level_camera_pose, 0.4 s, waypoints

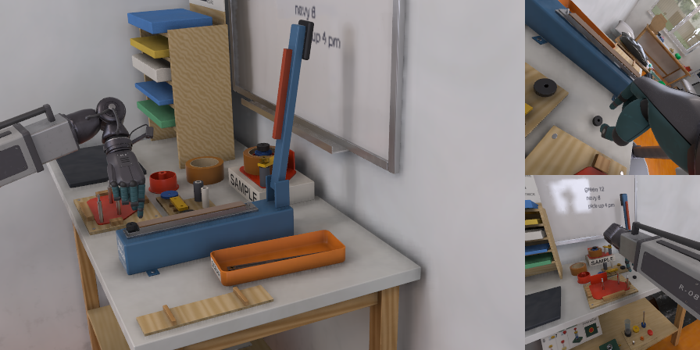R -313 600 1414, 0 100 0, 41 0 -91, 16, tips 15 23 122, 15 72 123, 6 36 86, -8 31 78, -18 32 70. Base. Camera 1444, -1 35 94, 100 4 0
R422650603500600500541500409016t500500500i500500500m500500500r500500500l500500500 B500500500

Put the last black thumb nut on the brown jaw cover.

R422662603500600500541500409016m500500501l500500501
